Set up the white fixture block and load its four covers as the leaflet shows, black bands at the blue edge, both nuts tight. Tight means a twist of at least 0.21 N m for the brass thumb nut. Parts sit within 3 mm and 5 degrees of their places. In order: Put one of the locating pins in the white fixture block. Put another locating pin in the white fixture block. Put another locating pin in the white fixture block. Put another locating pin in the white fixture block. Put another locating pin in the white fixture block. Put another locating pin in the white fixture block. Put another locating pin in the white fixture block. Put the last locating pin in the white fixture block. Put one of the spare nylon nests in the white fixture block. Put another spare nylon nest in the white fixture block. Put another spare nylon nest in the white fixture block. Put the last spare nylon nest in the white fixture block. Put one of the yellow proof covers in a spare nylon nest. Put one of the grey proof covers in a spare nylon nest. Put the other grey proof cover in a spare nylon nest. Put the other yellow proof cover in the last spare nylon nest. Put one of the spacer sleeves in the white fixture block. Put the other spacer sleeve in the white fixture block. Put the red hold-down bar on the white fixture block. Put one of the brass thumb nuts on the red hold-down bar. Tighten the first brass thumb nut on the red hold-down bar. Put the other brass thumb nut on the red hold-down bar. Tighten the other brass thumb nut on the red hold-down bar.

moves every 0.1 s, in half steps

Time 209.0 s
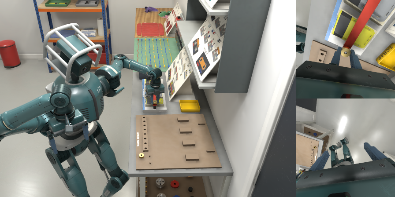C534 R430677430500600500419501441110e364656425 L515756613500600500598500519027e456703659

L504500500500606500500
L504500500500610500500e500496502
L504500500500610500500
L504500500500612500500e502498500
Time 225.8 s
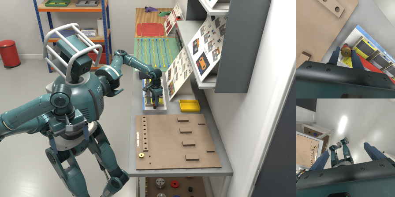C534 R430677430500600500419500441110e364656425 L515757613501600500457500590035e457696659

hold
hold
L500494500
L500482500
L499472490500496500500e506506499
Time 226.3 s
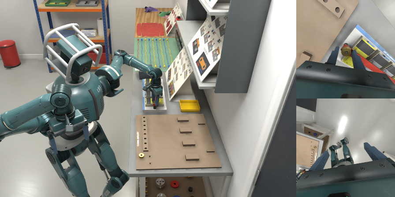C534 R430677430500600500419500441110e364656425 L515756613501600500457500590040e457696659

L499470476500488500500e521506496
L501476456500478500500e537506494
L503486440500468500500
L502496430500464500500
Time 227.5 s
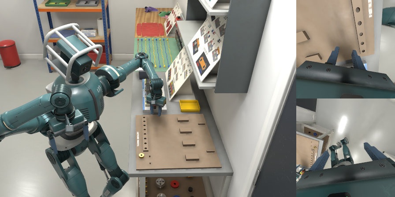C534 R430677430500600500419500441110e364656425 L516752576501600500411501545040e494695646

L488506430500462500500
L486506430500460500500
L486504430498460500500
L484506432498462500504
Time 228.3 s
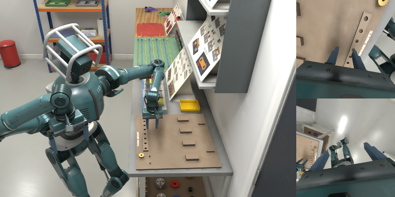C534 R430677430500600500419500441110e364656425 L509755545500600500401501487041e519695619

L476506433500462500500
L476506433498462500500
L476506433498460500500
L476506433500460500500e521498420
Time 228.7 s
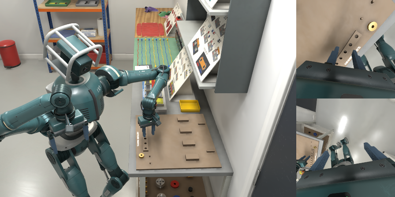C534 R430677430500600500419500441110e364656425 L504756533500600500407501464041e525696602

L476508433500462500500
L476508433500462500500
L476512433498462500500
L475514435498464500500
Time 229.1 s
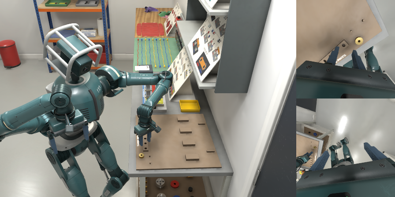C534 R430677430500600500419500441110e364656425 L499758517500600500422501437041e528697585

L477518439500466500500
L484518452500472500500
L490518469500482500500
L496514485498492500500
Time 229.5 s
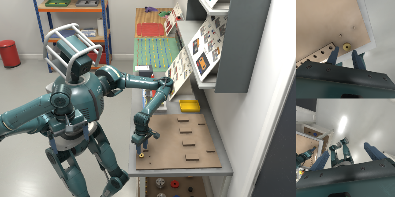C534 R430677429500600500419500441110e364656425 L496761507500600501436501424041e527700574

hold
hold
hold
L500510502
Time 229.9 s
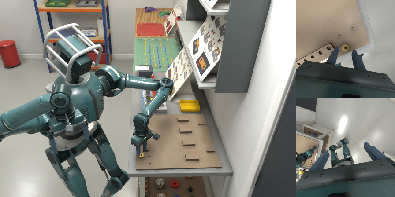C534 R430677430500600500419500441110e364656425 L495762506500600500437500422041e527700573

L500520502
L498532502
L500538502
L500532500
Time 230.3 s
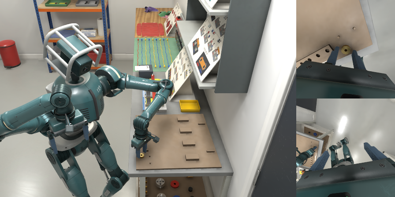C534 R430677430500600500419500441110e364656425 L495768506500600500437500422041e527703573

L500522500
hold
hold
L500500500
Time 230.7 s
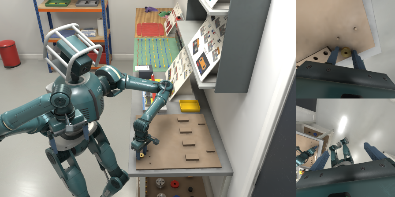C534 R430677430500600500419500441110e364656425 L495771506500600500437500422041e527705573

L500500500500500500460
hold
hold
hold
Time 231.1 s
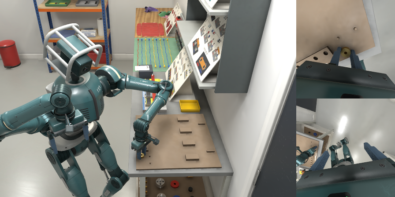C534 R430677430500600500419500441110e364656425 L495771506500600500437500422029e527705573

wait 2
L500492500
L500480500
L505464513500494500500
L512454534500486500500
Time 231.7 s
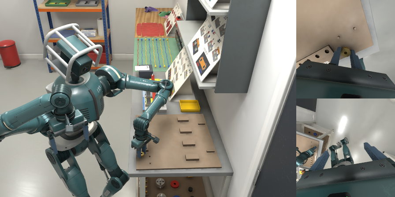C534 R430677430500600500419500441110e364656425 L495767507500600500438500422029e527703574

L525452561500478500500e506468571
L534460585502470500500e502468599
L539470599502464500500
L540478605502460500500
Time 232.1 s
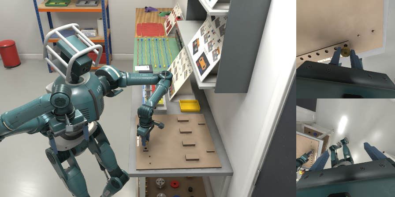C534 R430677430500600501419500441110e364657425 L501759523501600500455500411029e527698593

L540480605500460500500
L540484605500462500500
L538488603502462500500
L534490605502460500500
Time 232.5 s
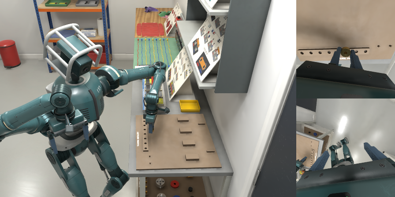C534 R430677430500600501419501441110e364657425 L509755545500600499482499402029e518696619

L530488606502460500500
L526488608500462500500
L522488605500462500500
L518490605502462500500
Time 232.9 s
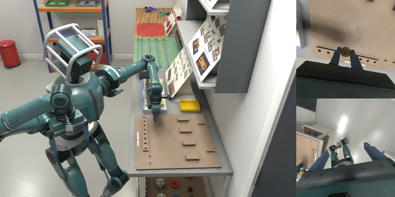C534 R430677430500600500419501441110e364657425 L515753567500600499510499401029e501695641

L516488607502460500500
Re498500500 L513488608502460500500e394504562
L509488608500460500500
L508488606500462500500
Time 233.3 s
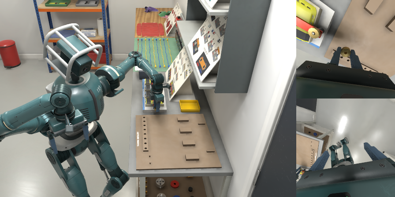C534 R430677430500600500419501441110e364656425 L517751590500600499538499407029e479696654

L506488607502462500500
L505488609502462500500e409504522
L503488609502462500500e418504515
L502490607500462500500e427506507
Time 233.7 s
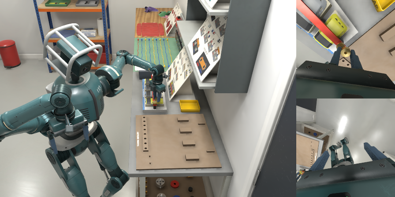C534 R430677430500600500419500441110e364657425 L518748612500600499562500421029e459696659

L499490609502460500500e431500506
L497488608502460498500e439502501
L497488608502462498500e448498500
L495488608500462500500e460498497
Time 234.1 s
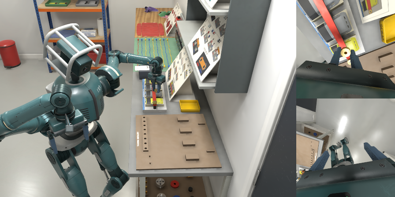C534 R430677430500600500419500441110e364656425 L517746635501600500581499442029e446696660

L495488610500462500500e466496498
L495488608502460500500e476496499
L495488608502460500500e484500498
L495488610500462500500
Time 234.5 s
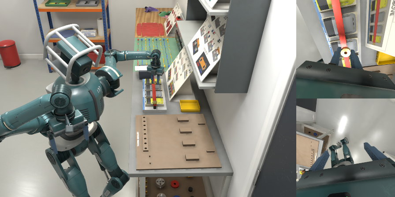C534 R430677430500600501419500441110e364657425 L516744657500600500594500467029e441696659

L495488610500462500500
L495490608502462500500
L495492608502462500500e518496502
L495496608502462500500e528502503
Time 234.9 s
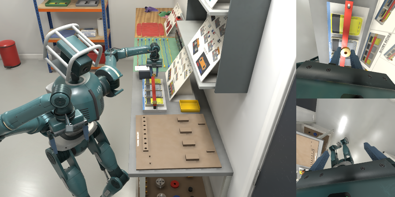C534 R430677430500600500419501441110e364657425 L514742680500600499600500494029e443694659

L495504608502460500500e536498502
L498512606502462500500e542498501
L497524592502468498500
L500538570502476498500
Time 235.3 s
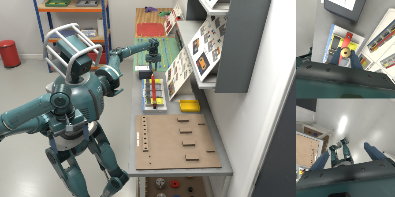C534 R430677430500600500419500441110e364656425 L513744702500600499598500520029e451695660

L499542544502484500500
L502534520
L504522504502498500500
hold
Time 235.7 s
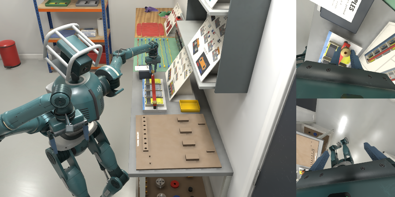C534 R430677430500600500419500441110e364656425 L512751708500600500596500528029e455697660

hold
hold
L500506500502500500500
L498512500
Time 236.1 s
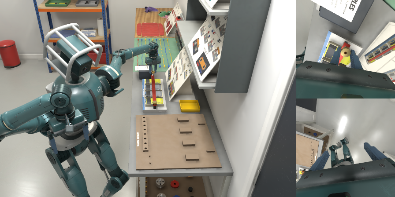C534 R430677430500600500419500441110e364656425 L512752707500600501596500528029e455697660

L498516500502500500500
L500516500
L502516500
L502514500
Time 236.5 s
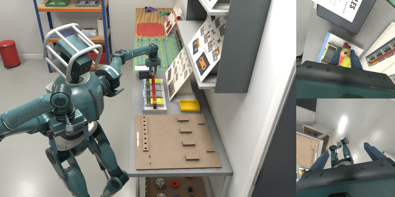C534 R430677430500600500419500441110e364656425 L512756708500600501596500528029e454698660

L500508500
hold
hold
L500502500500546500500
L500502500500592502500e502502500
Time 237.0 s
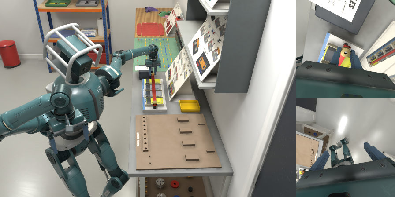C534 R430677430500600500419500441110e364656425 L512756708500600501598500517029e454698660

L500502500500614502500
L500502500500614502500
L500502500500616502500e502502500
L500502500500616502500
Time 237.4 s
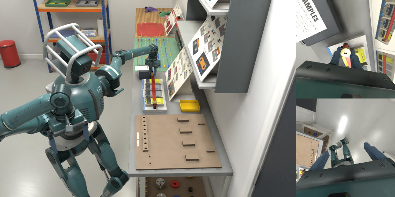C534 R430677430500600500419501441110e364656425 L512756708500600501580500440029e454698660

L502502500500614502500
L502502500502616502500
L502502500502616502500e500500500
L502502500500614502500
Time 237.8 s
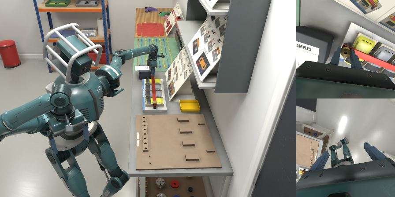C534 R430677430500600500419500441110e364657425 L512756708500600501510501400029e455698660

L502502500500614502500
L502502498500616502500e498504498
L502502498500616502500
L502502498500616502500
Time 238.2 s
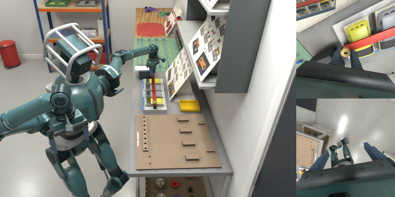C534 R430677430500600500419500441110e364656425 L512756708500600502434501425029e455698660

L500502498498616502500
L500502498498614502500e500500500
L500500498498614502500
L500500498500616502500e504504502
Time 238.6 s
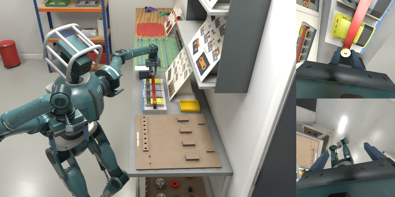C534 R430677430500600501419501441110e364657425 L512756708500600501400500497029e454697660

L500500498500616502500
L500500498500608502500
L500500498500570502500
L500500498500528502500
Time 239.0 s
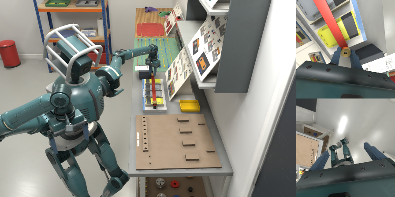C534 R430677430500600500419500441110e364657425 L512756708501600501422500562029e454697660

hold
hold
L500500498500500502514
L500500498500500502508
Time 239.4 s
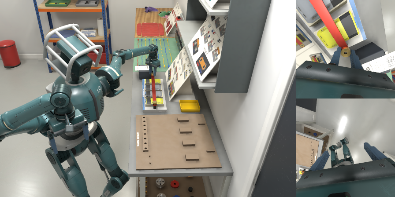C534 R430677430500600500419500441110e364657425 L512756708501600501424500564029e455697660

hold
hold
L498500500502492500500
L498500500502456500500e496508500
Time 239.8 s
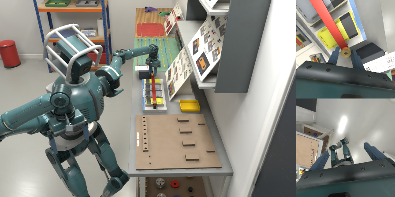C534 R430677430500600500419500441110e364657425 L513756707500600501423499563037e455697660

L500500502500416500500
L502500500498394498500
L500502500500390498500
L500500500500392498500e498504500
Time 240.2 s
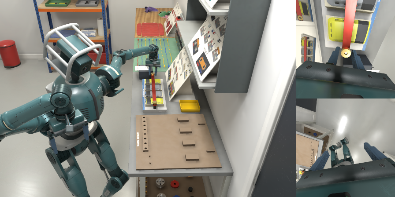C534 R430677430500600500419500441110e364656425 L513757707500600501400500501037e455697660

L500500502500392498500
L500500500500390498500
L500500500500390500500
L500500500500392500500e500504498
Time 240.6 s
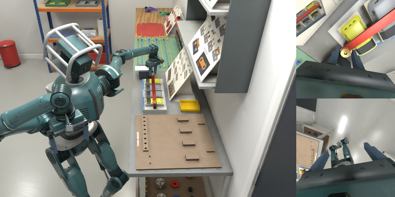C534 R430677430500600500419500441110e364656425 L512756708500600501428501430037e455697660

L500500500500392498500
L500500500500390498500
L500498500500390498500e498500500
L502500500500392498500
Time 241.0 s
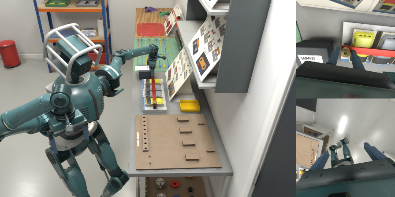C534 R430677430500600500419500441110e364656425 L512756708500600501498501400037e455698660

L502500500500392498500e500504500
L500500500500390500500
L500500500500392500500
L500500500500392498500e498502500
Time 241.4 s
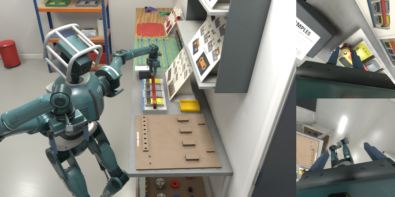C534 R430677430500600500419500441110e364657425 L513756708500600501561501421037e455698660

L500500500500390498500
L500500500500390498500e498506500
L500500502500392500500
L500500500500392500500
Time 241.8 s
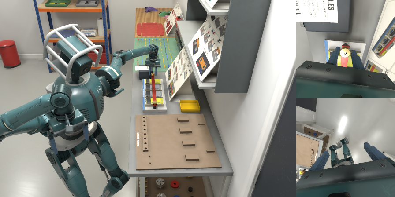C534 R430677430500600500419500441110e364657425 L513756708500600501600500497037e455699660

L500500500500392500500e500506498
L500500500500390498500
L500500500500390498500
L500502500500390500500
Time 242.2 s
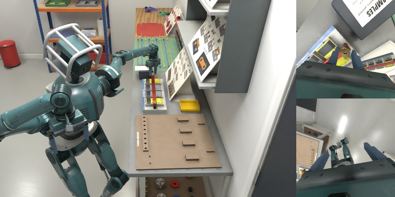C534 R430677430500600500419500441110e364656425 L513756708500600501573499568037e455699660

L500500500500398500500e500504498
L500500500500434498500
L500500500500474498500
hold
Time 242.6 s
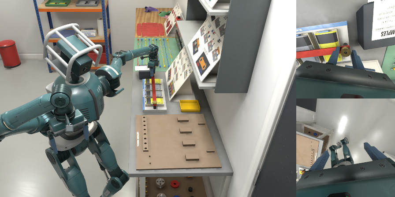C534 R430677430500600500419500441110e364656425 L513756708500600501533499594037e455700659

L500500500500500502463
hold
hold
hold
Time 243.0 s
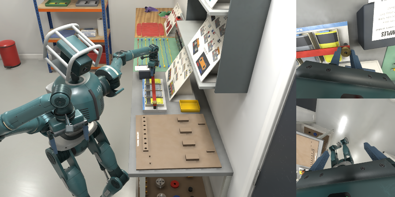C534 R430677430500600500419500441110e364656425 L513756708499600501533499595028e455700659

L500500502500508500500
L500500502500544500500
L500500502500582500500
L500500502500604500500e498500500
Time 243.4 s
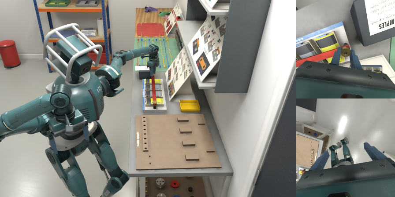C534 R430677429500600500419500441110e364656425 L513756707500600501558500581027e455699659

L500500502500610500500
L500500502500610500500
L502500504502610502500
L502500504502610502500e500502498
